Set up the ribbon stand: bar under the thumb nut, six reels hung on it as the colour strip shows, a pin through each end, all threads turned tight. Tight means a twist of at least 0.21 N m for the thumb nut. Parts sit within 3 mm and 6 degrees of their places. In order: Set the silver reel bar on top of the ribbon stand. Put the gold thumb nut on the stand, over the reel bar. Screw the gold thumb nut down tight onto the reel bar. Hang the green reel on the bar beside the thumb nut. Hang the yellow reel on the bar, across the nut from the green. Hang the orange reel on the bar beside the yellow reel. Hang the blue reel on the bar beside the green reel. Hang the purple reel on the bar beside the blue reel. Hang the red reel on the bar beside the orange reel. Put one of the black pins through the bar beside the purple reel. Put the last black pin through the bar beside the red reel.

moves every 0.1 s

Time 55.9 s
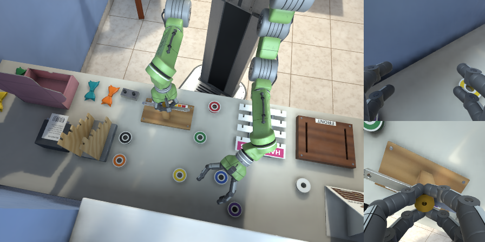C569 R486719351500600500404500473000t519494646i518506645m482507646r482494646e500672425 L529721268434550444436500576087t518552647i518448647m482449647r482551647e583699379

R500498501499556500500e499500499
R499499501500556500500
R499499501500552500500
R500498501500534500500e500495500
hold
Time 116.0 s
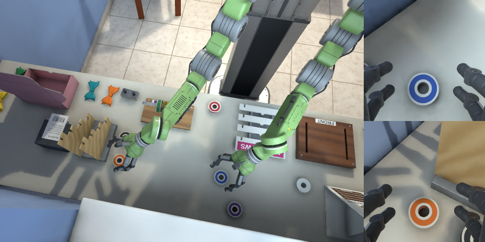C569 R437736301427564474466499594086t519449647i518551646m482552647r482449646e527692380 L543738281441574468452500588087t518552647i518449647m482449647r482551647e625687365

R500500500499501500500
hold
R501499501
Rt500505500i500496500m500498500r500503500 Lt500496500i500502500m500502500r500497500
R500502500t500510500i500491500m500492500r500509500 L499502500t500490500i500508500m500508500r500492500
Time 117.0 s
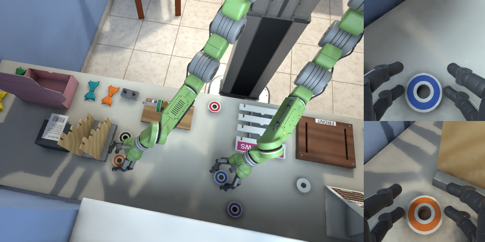C569 R434744300427563475468500595058t519463647i518537646m482536647r482463646e525692378 L541745280441575468452499588058t518538647i518464647m482464647r482536647e623688362

R501511501500500501500i500494500m500496500r500506500 L501511501t500498500r500497500
R502507502t500502500i500499500m500498500r500502500 L502507502t500495499i500509499m500509499r500491499
R501502501t500502500i500497500m500495499r500504500 L502503501t500492498i500513497m500514497r500486497
Rt500501500i500501500m500498500r500501500 Lt500491498i500514497m500516497r500484497
Lt500502501i500495501m500501500r500499500
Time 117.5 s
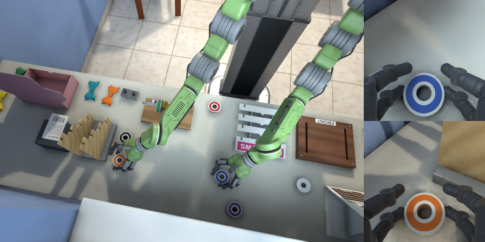C569 R434747300426563475468500595051t519466647i518533646m482535647r482465647e525692377 L541747280441574468452499588035t518528645i518477644m482466646r482534646e623688362

Rr500502500 Lr500500501
hold
Lr500499500
Rm500497499r500503500 Lm500502500
R501498501 L501499501r500498500
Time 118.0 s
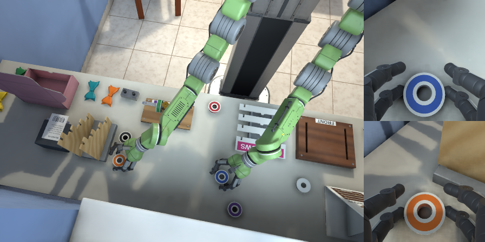C569 R434747300426563475468500595052t519466647i518534646m482535647r482465647e525692377 L541748280441574468452499588052t518534647i518467647m482465647r482536647e623688362

R501496501 L501497501r500497500
R502494501r500504500 L501494501m500503500
R504490501502499500500m500497500 L503490500500499500500r500497499
R510486503505496501500 L508486499r500497499
R519482506511493502500 L517480496500497500500
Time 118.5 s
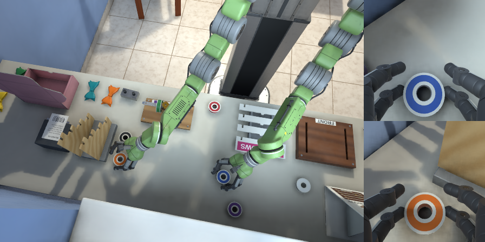C569 R437744301427564476464495593052t519466647i518534646m482535647r482465647e526693379 L543744280442575468451499587052t518534647i518467647m482465647r482535647e624688363

R529481509518489504500m500496500 L526475494500495500500m500504500
R539480510525484505500r500504499 L536470490500493500500r500497500
R546483512530480505500 L543467488500492499500
R549483513534478505500m500495499 L547464486500491499500m500504499r500496500
R551484513536477505500r500504499 L549463486500491499500m500504499
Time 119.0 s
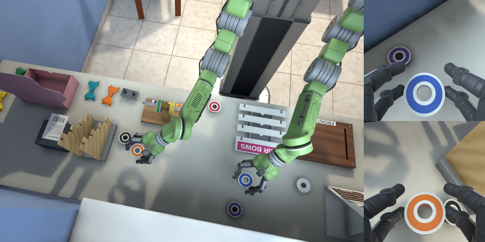C569 R456736306428567483442455569052t519466647i518534646m482535647r482465647e537695385 L561729274447575461441500581052t518534647i518467647m482465647r482535647e632686366

R551484513536476504500 L549463485500490500500r500495499
R551485513536475503500 L549462485500490500500m500504499
R552485513535475502500r500505499 L549462486500490500500
R553485514534476501500 L549462486500490500500r500495499
R554485515533477500500m500495500 L549463486500490500500m500505499
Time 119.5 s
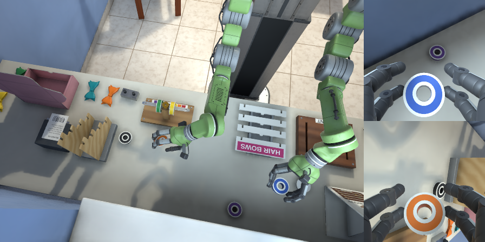C569 R485727313430571496429429494052t519466647i518534646m482535646r482465646e547694390 L589708265455575451427500568052t518534647i518467647m482465646r482535646e640681367

R555486517532477499500r500506500 L546465487500491500500
R555486520531477498500 L539470490500492500500
R553487524531476497500 L529476492500494500500
R550490529531476497500m500494499 L519483495499496500500
R545494533531475496500 L511490498m500506500
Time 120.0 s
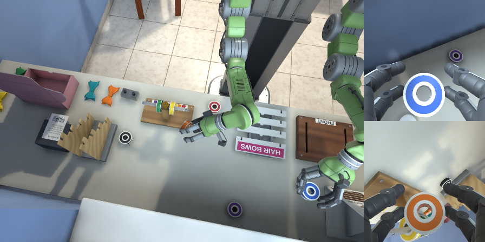C569 R512721325432573505444453432052t519466647i518534646m482535647r482465647e554691396 L605696260460574446420499559052t518534647i518467647m482465646r482535646e644676365

R536499537531474494500r500506499 L505496500500499499500r500494500
R526504538530474494500
R516508536526477494500
R509509530521482495500e499502519 Lm500506499r500494499
R503507521515488496500e499503512
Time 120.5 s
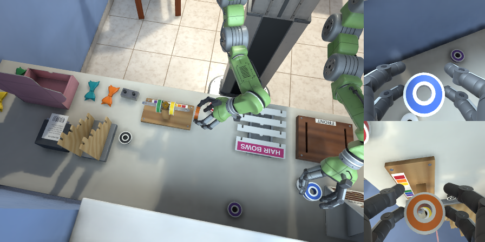C569 R523724342436576511476495403052t519466647i518534646m482535647r482465647e556690409 L606695260461575446419500559052t518534647i518467647m482465647r482535647e644676364

R500505512509493497500
R499502505r500507499
R500501502501499500500
Rm500493498
Rr500507498
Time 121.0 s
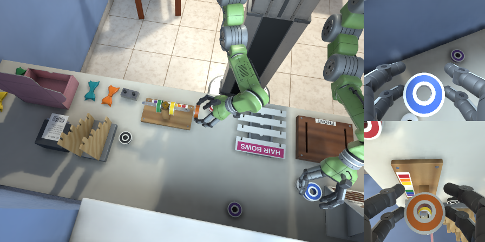C569 R523725344437576512481500402052t519466647i518534646m482534646r482465647e556691412 L605695260461575446419500559052t518534647i518467647m482465647r482535647e644676364

Lm500507499r500493499
hold
R499500501m500493499 L499499501
hold
Rr500507499
R500499502
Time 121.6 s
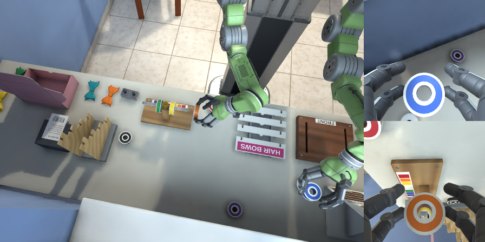C569 R523725344437576512481500402052t519466647i518534646m482534646r482465646e556691412 L605695260461575446419500559052t518534647i518467647m482465647r482535647e644676364

Lm500507498r500493498
hold
Rm500493500
hold
R499500501m500492500r500508500
